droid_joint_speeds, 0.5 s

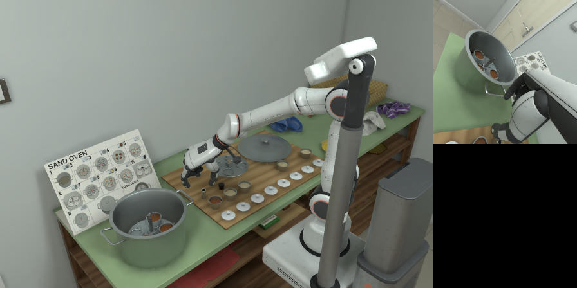R joints -15 -7 129 33 31 -88, 513 196 190, 20 -10 -98, 51 86 2, 45, tips 21 21 177, 21 112 178, 9 62 105, -14 57 93, -30 55 85. Torso joints 470. Base. Camera -504 925 1110, 67 -54 -51, -64 -77 -2

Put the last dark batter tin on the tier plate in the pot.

[0.41, 0.23, 0.18, 0.80, -0.04, -1.20, 0.67, 0.000, 0.000, 0.000, 0.000, 0.000, 0.000, 0.000, 0.000, 0.000, 0.000, 0.000, 0.000, 0.000, 0.000, 0.000, 0.000, 0.000, 0.000, 0.000]
